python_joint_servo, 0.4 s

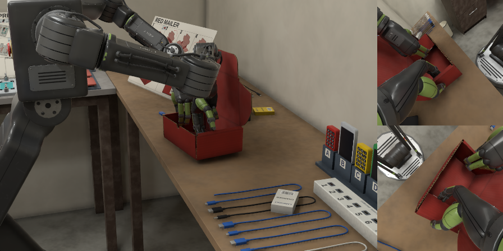R joints 71 7 -85 79 69 -92 -26, 447 -23 879, 7 -66 -75, -9 74 -67, 62, tips 15 9 125, 24 85 126, 6 86 125, -10 41 61, -22 40 54. L joints 83 52 -113 97 -60 38 113, 424 174 844, 1 -1 -100, -3 100 -1, 3, tips 17 -41 122, 22 -60 124, 6 -58 123, -10 -43 56, -22 -42 51. Torso joints 457. Base. Camera -49 -1480 1471, 27 90 -35, 96 -29 -1
right.servo_j([1.235, 0.130, -1.491, 1.372, 1.202, -1.612, -0.453])
right.gripper.move(0.062)
right.move_thumb(0.015, 0.009, 0.125)
right.move_index(0.024, 0.085, 0.126)
right.move_middle(0.006, 0.086, 0.125)
right.move_ring(-0.010, 0.041, 0.061)
right.move_little(-0.022, 0.040, 0.054)
left.servo_j([1.441, 0.912, -1.976, 1.696, -1.045, 0.660, 1.977])
left.gripper.move(0.003)
left.move_thumb(0.017, -0.041, 0.122)
left.move_index(0.022, -0.060, 0.124)
left.move_middle(0.006, -0.058, 0.123)
left.move_ring(-0.010, -0.043, 0.056)
left.move_little(-0.022, -0.042, 0.051)
torso.move(0.457)
base.move(0.000, 0.000, 0.000)

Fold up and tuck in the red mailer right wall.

right.servo_j([1.219, 0.173, -1.465, 1.396, 1.218, -1.583, -0.474])
right.gripper.move(0.070)
right.move_thumb(0.015, 0.005, 0.125)
right.move_index(0.024, 0.090, 0.126)
right.move_middle(0.006, 0.090, 0.125)
right.move_ring(-0.010, 0.041, 0.066)
right.move_little(-0.021, 0.038, 0.057)
left.servo_j([1.437, 0.912, -1.983, 1.686, -1.051, 0.664, 1.974])
left.gripper.move(0.000)
left.move_thumb(0.021, -0.074, 0.102)
left.move_index(0.020, -0.040, 0.116)
left.move_middle(0.005, -0.043, 0.116)
left.move_little(-0.022, -0.041, 0.052)
